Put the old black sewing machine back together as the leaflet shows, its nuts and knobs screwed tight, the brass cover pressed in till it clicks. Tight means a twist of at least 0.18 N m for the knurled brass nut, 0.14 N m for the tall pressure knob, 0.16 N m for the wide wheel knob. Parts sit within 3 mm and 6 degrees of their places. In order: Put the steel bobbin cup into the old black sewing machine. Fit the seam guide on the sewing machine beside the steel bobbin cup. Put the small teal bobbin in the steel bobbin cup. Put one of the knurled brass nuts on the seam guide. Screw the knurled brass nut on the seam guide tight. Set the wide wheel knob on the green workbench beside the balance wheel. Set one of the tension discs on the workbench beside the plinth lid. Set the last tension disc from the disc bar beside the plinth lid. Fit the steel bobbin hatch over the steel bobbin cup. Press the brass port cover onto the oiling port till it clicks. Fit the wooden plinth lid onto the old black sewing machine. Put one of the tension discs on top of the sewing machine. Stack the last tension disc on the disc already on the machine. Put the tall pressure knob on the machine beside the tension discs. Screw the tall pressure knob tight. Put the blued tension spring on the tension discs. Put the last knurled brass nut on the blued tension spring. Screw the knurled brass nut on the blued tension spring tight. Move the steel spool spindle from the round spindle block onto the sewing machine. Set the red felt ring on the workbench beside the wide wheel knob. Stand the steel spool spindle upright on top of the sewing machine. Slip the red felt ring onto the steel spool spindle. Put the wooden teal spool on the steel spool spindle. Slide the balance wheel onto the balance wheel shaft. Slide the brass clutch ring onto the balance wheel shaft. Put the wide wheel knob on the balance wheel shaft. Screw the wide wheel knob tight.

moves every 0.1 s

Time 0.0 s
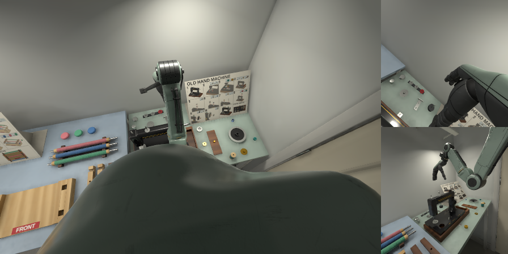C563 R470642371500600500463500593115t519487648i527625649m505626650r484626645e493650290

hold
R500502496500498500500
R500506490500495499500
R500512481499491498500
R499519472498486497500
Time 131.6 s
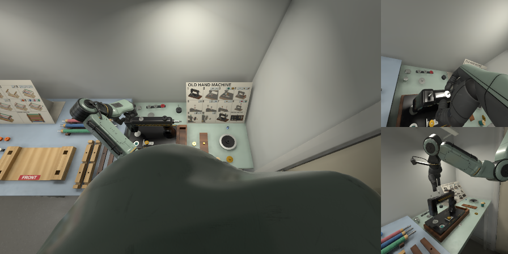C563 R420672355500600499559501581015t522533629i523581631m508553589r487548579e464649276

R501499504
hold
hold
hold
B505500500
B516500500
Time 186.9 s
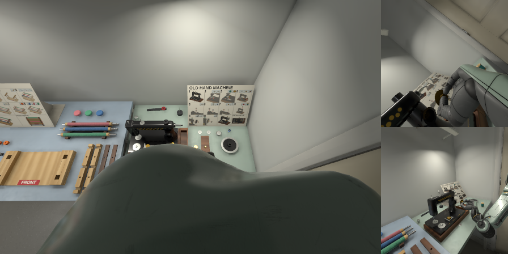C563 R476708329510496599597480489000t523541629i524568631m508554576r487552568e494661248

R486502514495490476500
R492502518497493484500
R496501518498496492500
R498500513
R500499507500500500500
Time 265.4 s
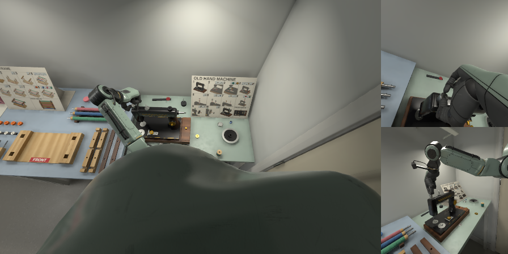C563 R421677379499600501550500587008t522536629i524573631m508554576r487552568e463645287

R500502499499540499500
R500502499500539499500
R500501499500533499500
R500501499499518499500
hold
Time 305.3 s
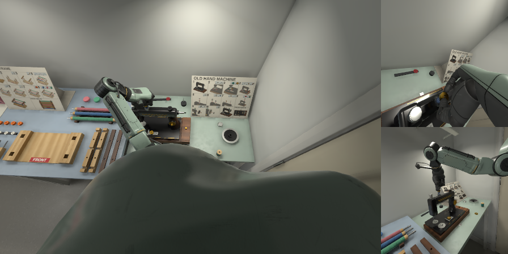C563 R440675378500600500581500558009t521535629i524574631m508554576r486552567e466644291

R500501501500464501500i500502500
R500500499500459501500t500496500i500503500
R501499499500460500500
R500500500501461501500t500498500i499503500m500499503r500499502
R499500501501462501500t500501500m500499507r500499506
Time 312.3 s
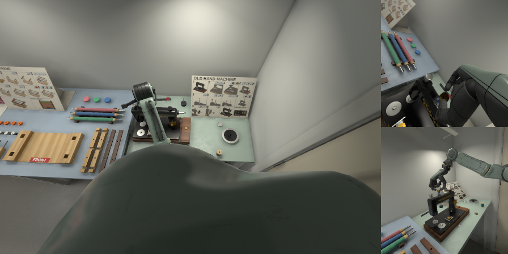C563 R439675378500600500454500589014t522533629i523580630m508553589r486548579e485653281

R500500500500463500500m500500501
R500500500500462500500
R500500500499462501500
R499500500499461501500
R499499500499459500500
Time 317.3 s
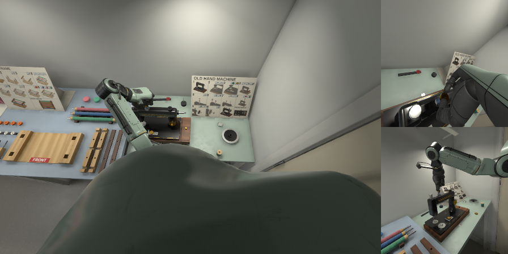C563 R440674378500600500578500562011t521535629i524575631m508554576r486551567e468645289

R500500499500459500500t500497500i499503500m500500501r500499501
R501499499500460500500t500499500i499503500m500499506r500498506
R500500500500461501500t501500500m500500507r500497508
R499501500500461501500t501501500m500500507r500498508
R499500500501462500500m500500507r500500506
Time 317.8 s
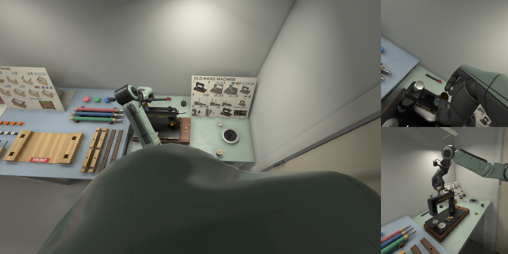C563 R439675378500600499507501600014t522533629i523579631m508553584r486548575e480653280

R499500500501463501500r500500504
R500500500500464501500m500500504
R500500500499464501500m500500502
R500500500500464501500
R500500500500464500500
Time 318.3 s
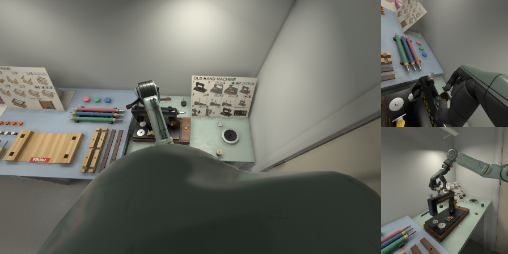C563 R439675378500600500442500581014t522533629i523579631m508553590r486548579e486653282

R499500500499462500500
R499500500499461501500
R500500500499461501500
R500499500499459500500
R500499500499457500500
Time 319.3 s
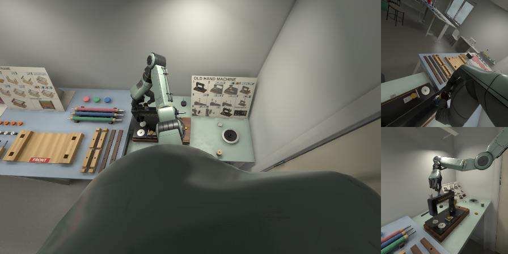C563 R439675377500600500411500454014t522533629i523579631m508553590r486548579e483632314

R501499499500500500500
R501499500
Rt500503500i501497500
R500501501500501500500t500505500i501494500
R500501501500502500500
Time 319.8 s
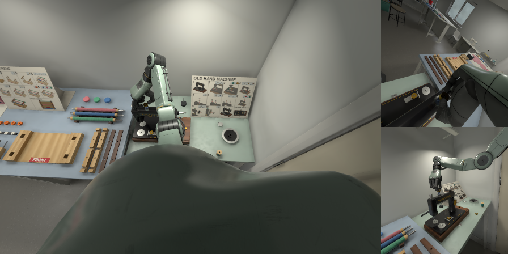C563 R439674378500600500411500454010t522535629i524576631m508553590r486548579e483632314

R500500500500502500500t500498500i500494500
R500500499500503500500t500500499i500497498
R500500500500506500500t501503498i501496497m500500497r500501498
R501500500500513500500t501503498m500500496r500500497
R501500500500526500500t501505498i501495498m500500496r500500496
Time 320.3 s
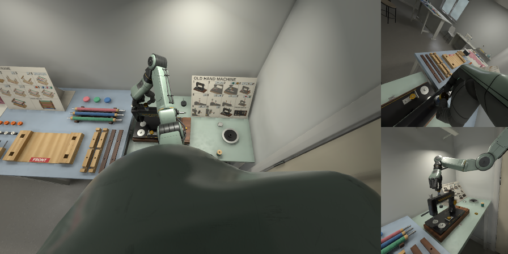C563 R439674377500600500406500465009t522535629i524574630m508553587r486549577e485635311

R501500500500537500500m500500496r500500497
R501500500500542500500t501505498i501494498m500500496r500500497
R500501500500542500500t501506498i501493498m500500496r500500497
R500501500501541500500t501506497i501492497m500500496r500501497
R501501500501540500500t502507497m500500496r500501497
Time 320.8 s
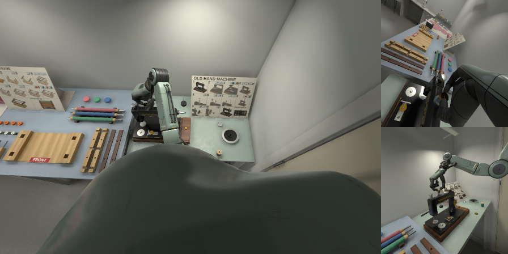C563 R439674378500600500408500539009t522536629i524574631m508553580r486549572e488648293

R501501501500538500500
R501501500500537500500m500501497r500501497
R501501500501536500500
R501501500500535500500
R501501500500536500500r500501499
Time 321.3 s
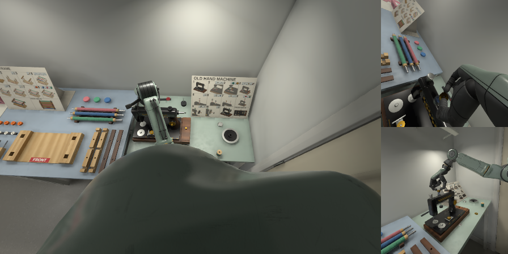C563 R439674378499600500450500587009t522536629i524574631m508554576r486550568e486654281

R501501500500536499500
R500501500500535499500
R500501500500535500500
R500501500500537500500
R500501500500539499500
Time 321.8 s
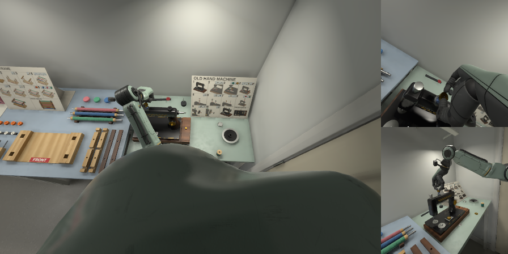C563 R439674378499600500524500597009t522536629i524574631m508554576r486551568e478652280

R500501500499539499500
R500501500499540500500
R500501500500542500500
R500501500500536500500
R500501501499519500500
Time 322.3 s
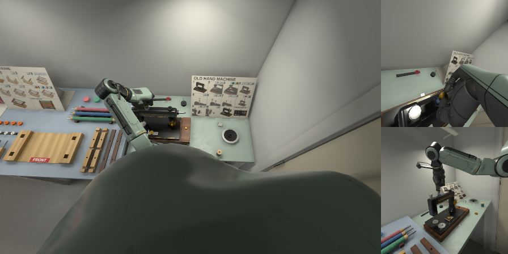C563 R440674378500600501584500555009t522536629i524573631m508554576r486551568e465644291

hold
hold
Ri501494498
R500501501499497500500t500503499i500498499
R500501501500494500500t500499500i500501500
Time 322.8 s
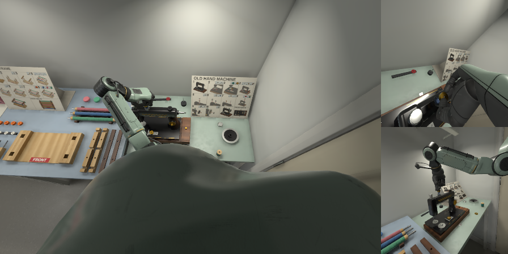C563 R440674378500600500585500552009t522536629i524573631m508554576r486551568e465643292

R500501501500490500500
R500501501500477500500t500499500i500501500
R500501500500463500500t500498500i500502500
R501500499500458500500t500497500i500503500
R500499499500459500500t500496500i500503500
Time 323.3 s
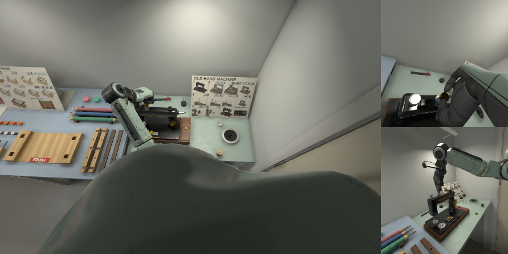C563 R440675378500600500549500587013t522533629i524576631m508554576r486551568e473650283

R500500500500461501500t500499500i499503500m500499504r500499504
R499500501501462501500t500501500m500500507r500499506
R499500501501463501500t500502500m500500507r500499506
R499500500500464501500m500500507r500499506
R500499499500464501500m500499506r500499505
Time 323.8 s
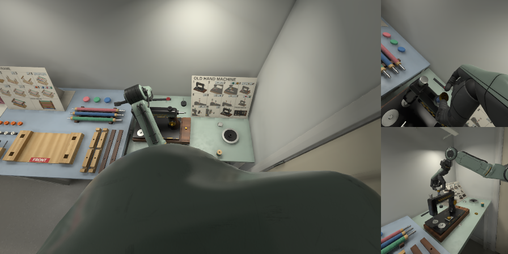C563 R439675378500600500480500598014t522533629i523579631m508553585r486550575e483654279

R500500499500464501500r500499504
R500500500500464501500m500500502
R500500501500463501500m500500501
R499500501500462501500m500500501r500500501
R499500500500461500500
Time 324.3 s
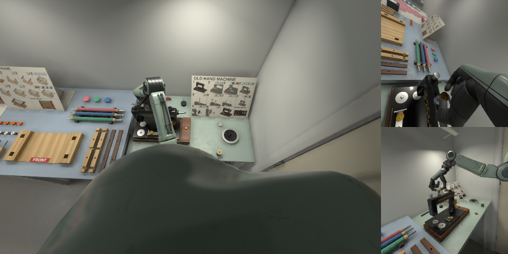C563 R439675378500600501421500562014t522533629i523579631m508552589r486549579e487651287

R500499499500460500500
R500499499499459500500
R499499500499458500500
R500499500499457501500
R500499500499457500500
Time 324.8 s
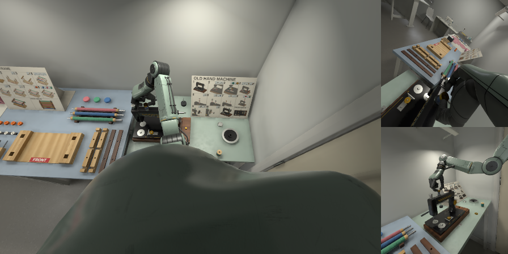C563 R439675378500600501401500487014t522533629i523579631m508552589r486549580e486640305

R500499499499462500500
R499498499499478500500
hold
hold
hold
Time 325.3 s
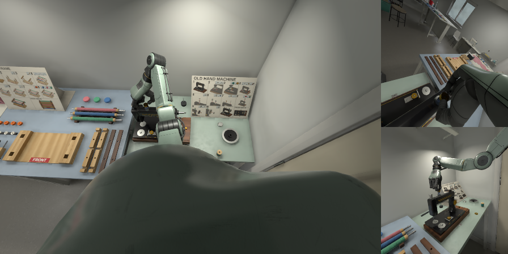C563 R439675377500600500412500453014t522533629i523579631m508552589r486549580e483632314

R501500500500501500500t500503500i500497500
R500501501500502500500t501505500i501495500
R500501501500503500500i501495500
R500500500500503500500i500495500
R500500499500505500500t500498499i500499499
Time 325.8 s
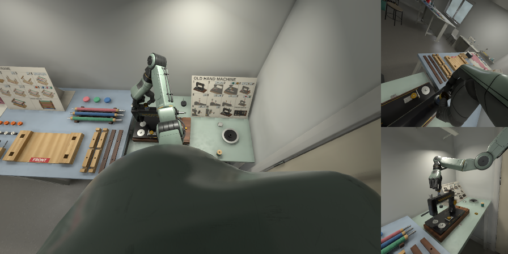C563 R439675378500600500410500456008t522537629i524575631m508552589r486549580e484633313

R500500499500510500500t500501498i500497498m500500499r500500499
R500500500500524500500i501497498m500500497r500500496
R500500501500536500500t501503499i501496498m500500496
R501500500500541500500t501504498i501495498m500500496r500500496
R501500500500542500500i501494498m500500496r500500497
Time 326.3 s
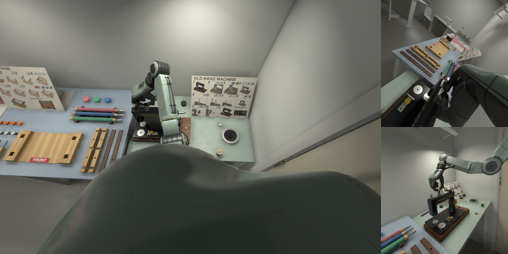C563 R439675378500600500400500506008t522536628i524574631m508553585r486549576e487643301

R500500500500541500500t500505498i501493497m500500496r500500497
R500501500501540500500t500506498i501492497m500500496r500501497
R501501500501538500500m500500496r500501497
R501501500501537500500t500507497m500500496r500501497
R501501500500536500500m500501497r500501497
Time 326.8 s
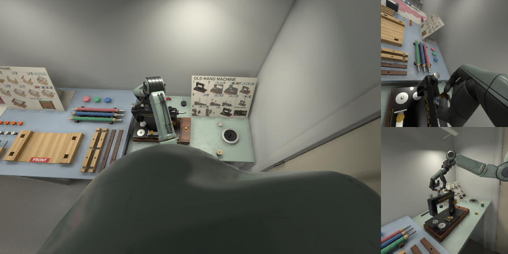C563 R439675378500600500426500568008t523536629i524574631m508553579r486550571e487652285

R501501500500536500500
R501501500500536499500i501491496m500501498r500501498
R501501500500536499500
R501501500500536499500
R501501500500535500500
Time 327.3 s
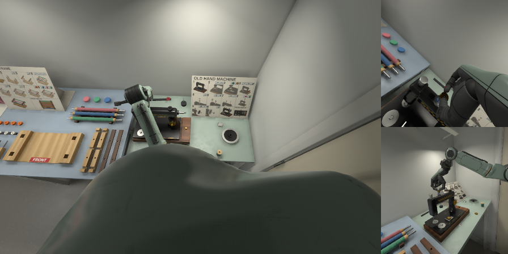C563 R439675378500600500494500600008t523536629i524574631m508554576r486551568e482653279

R501501500500536500500
R501501500500538500500
R500501500500539499500
R500501500500540499500
R500501500500542500500
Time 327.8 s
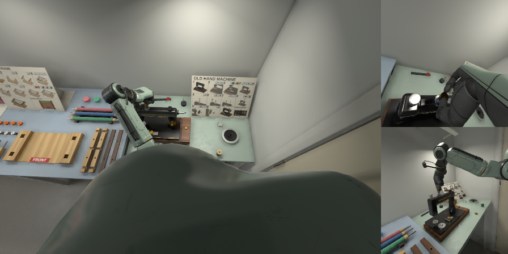C563 R440675378500600501562500578009t523536629i524574631m508554576r486551568e471648286

R501501500499538500500
R501500500499522500500
R500500500500507500500
hold
hold
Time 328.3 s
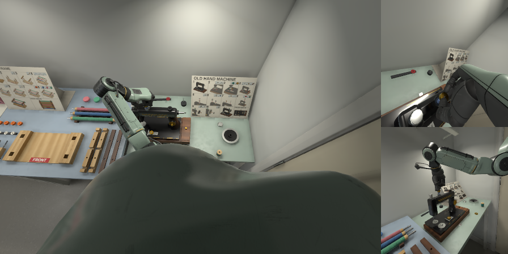C563 R439675378500600501586500551009t523536629i524574631m508554576r486551568e464643292

R500501500499499500500t500505498i501494497
R500501500499497500500t500501499i500498499
R500501500500494500500t500499500i500501500
R500501500500490500500
R500500500500477500500t500498500i500502500
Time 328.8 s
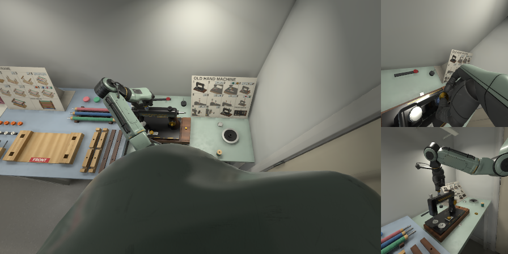C563 R440675378500600500581500558010t523535629i524574631m508554576r486551568e466644291

R500500501500463501500t500498500
R500500500500459501500t500497500i500504500
R500499500501460500500i499504500m500499503r500499502
R500500500501461500500t499500500m500499507r500499506
R500500500500462501500m500500507r500497508
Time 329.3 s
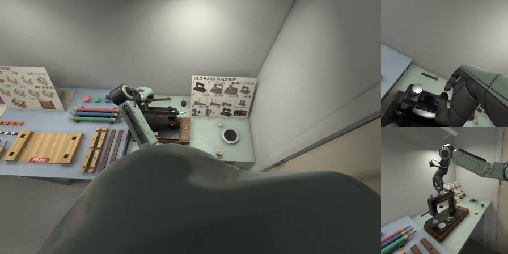C563 R439675378501600500522500598015t523532629i523579631m508553579r486550570e477652280

R499500501500463501500t500501500m500500507r500498508
R499500501501463501500m500500507r500499506
R500499500501464501500
R500499499500464501500m500500503
R500500500499464501500
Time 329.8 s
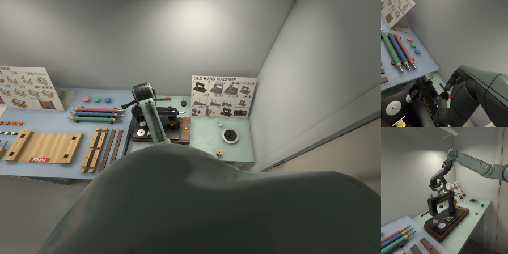C563 R439675378501600500460500592014t522533629i523580631m508553588r486548579e485654280

R500500501499463501500
R499499501500462501500
R499499500500462501500
R500500500499461501500
R500500500499459500500
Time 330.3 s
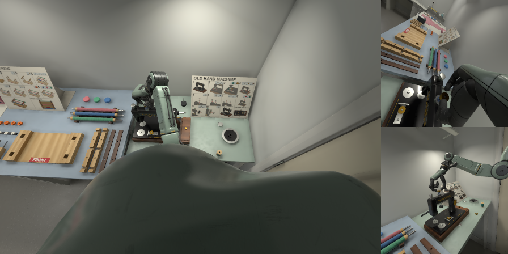C563 R439675378500600500407500536014t522533629i523580631m508553589r486548579e488648293

R500499500499458500500
R500499500499457501500
R500499500499457500500
R500498499499462500500
R499498499499479500500
